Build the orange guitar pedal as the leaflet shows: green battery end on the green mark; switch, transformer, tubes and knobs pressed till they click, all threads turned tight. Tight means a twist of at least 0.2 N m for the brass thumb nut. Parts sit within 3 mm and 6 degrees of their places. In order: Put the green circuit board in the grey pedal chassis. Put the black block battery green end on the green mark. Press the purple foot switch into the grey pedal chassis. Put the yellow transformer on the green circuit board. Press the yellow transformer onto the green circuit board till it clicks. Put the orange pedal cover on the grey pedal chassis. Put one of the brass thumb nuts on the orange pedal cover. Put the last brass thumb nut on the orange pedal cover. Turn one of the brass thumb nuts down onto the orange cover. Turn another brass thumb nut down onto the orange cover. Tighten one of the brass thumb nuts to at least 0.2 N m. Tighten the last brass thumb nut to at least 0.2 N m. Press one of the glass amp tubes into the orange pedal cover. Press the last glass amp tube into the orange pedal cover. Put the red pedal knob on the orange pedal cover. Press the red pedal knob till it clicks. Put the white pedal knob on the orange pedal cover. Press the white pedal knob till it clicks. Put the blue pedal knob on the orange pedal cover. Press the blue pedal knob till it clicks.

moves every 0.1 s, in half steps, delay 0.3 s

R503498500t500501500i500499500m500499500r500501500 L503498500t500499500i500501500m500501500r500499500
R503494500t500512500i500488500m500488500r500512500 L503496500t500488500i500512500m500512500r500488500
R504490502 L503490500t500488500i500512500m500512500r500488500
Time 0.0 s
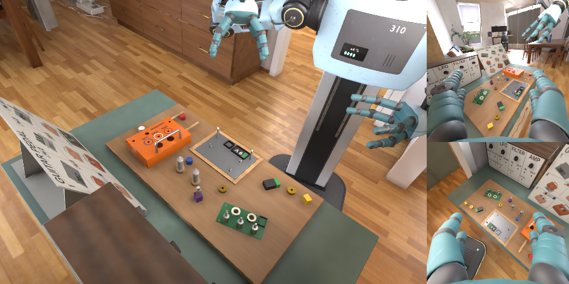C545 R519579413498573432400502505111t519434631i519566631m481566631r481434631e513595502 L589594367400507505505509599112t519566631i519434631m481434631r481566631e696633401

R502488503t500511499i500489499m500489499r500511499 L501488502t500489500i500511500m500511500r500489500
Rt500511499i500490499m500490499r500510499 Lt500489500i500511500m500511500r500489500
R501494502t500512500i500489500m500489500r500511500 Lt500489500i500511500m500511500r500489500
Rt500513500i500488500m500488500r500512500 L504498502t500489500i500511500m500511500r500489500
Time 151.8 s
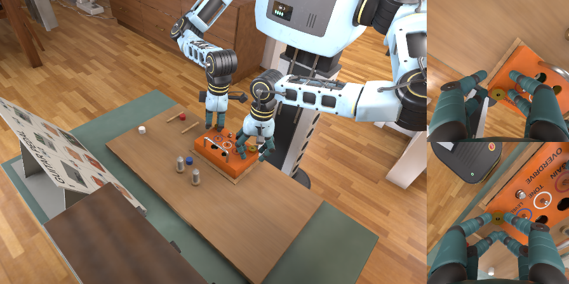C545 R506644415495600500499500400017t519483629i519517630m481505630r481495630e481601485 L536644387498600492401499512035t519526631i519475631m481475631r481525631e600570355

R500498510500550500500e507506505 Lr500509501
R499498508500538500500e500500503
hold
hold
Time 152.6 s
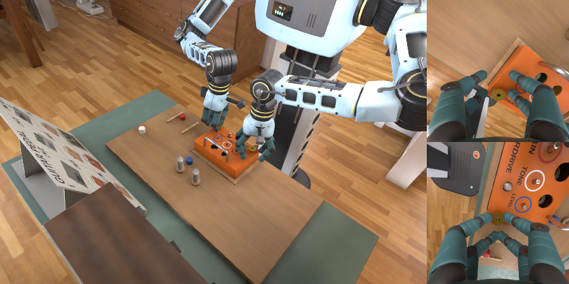C545 R507644417496600502458500409017t519483629i519516630m481505630r481495630e484604487 L536645387498600493401499512035t519526631i519475631m481475631r481526631e600570355

R501498507500530500500e490492500
R502498509500540500500
R502498509499546498500e494494502 Lr500507502
R502498509499548498500e490492503
R502498509500548500500e484488500
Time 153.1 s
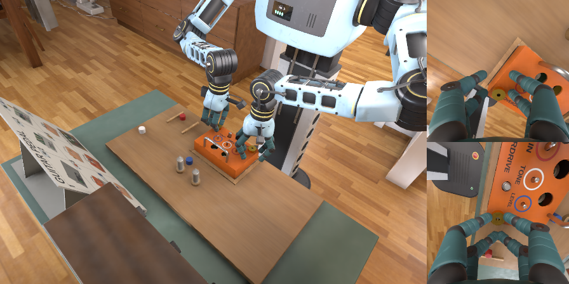C545 R507644417496600502452500412016t519484629i519517630m481505630r481495630e483604487 L536645387498600493401499512035t519526631i519475631m481475631r481526631e600570355

R505498509500548500500e486488498
R505498509500548500500e493494501
R505498509500548500500e500500503
R505498509500546500500e501500502
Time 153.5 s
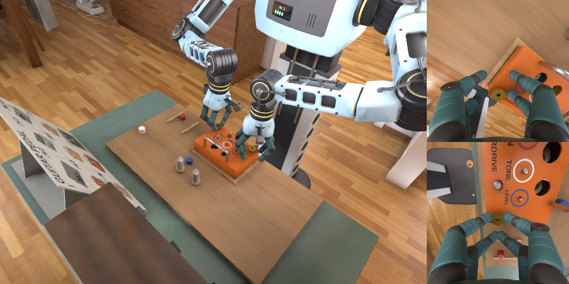C545 R508644418497600503432500427016t519484629i519517630m481505630r481495630e482603487 L536645387498600493401499512035t519526631i519475631m481475631r481526631e600570355

R503498508500534500500e498500501
hold
hold
hold
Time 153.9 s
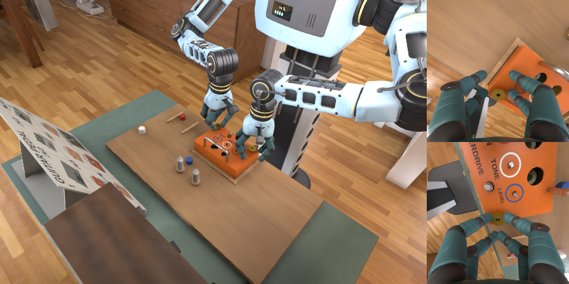C545 R508644419497600503417500444016t519484629i519517630m481505630r481495630e481602487 L536645387498600493401499512035t519526631i519475631m481475631r481526631e600570355

hold
Rt500518492i501466480
R499500506500504500500
R502500506500516500500e496496501
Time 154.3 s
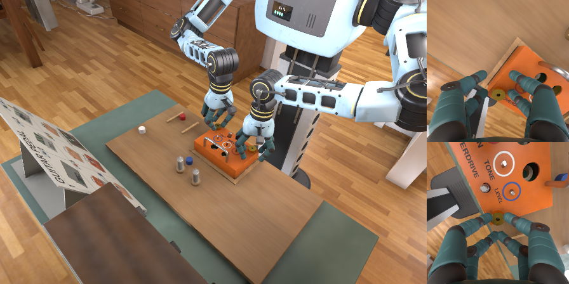C545 R509644419498600503411499454016t519484629i519517630m481505630r481495630e481602487 L536645387498600493401499512035t519526631i519475631m481475631r481526631e600570355

R505498506500530500500e493492501 Lr500507503
R506498508500542500500e496496501
R508498507502548499500e501502502
R508500507500550497500e501502502 L501508502
R508500504499550498500t500516494i500469483m500472481r500528481e497498500 Lr500508502
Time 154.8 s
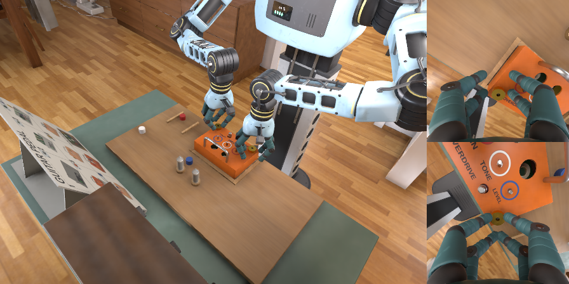C545 R509644419498600503407499463017t518484629i519517630m481505630r481495630e480601487 L535644387498600493401499512035t519526631i519475631m481475631r481525631e600570355

R510500503500550500500t500518492i500466480m500470478r500530478 Lr500508501
R510500503500546500500
R507500502500534500500t501519492
hold
